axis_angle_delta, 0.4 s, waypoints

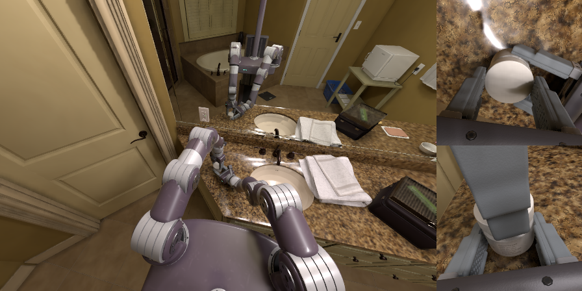R 548 129 888, 60 72 -35, 77 -64 0, 55. L 555 135 932, -1 0 -100, -52 -85 1, 57. Camera 20 16 1762, 64 14 -76, 21 -98 0

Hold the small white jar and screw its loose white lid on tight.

right position: -0.1 0.0 -0.2; rotation: -0.98 0.21 -0.02 0.4; gripper: 4.5
left position: 0.0 -0.1 -0.2; rotation: 0.00 -0.02 1.00 9.6; gripper: 4.7
